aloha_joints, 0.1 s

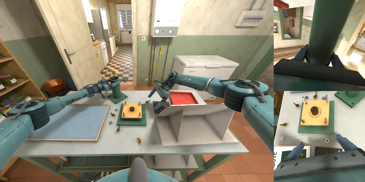R joints 88 22 -109 51 -42 70 90, 582 -101 93, -14 55 -82, 97 25 1, 110. L joints 71 31 -93 44 27 36 -125, 739 178 165, 72 -70 0, 70 72 0, 68. Torso joints 442. Base. Camera 116 1 525, 80 1 -59, 2 -100 0
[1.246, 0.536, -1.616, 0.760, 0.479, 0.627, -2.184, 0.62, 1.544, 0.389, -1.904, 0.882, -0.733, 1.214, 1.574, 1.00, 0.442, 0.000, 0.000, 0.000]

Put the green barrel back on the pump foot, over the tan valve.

[1.270, 0.561, -1.618, 0.806, 0.471, 0.600, -2.168, 0.53, 1.547, 0.394, -1.905, 0.894, -0.735, 1.210, 1.578, 1.00, 0.442, 0.000, 0.000, 0.000]
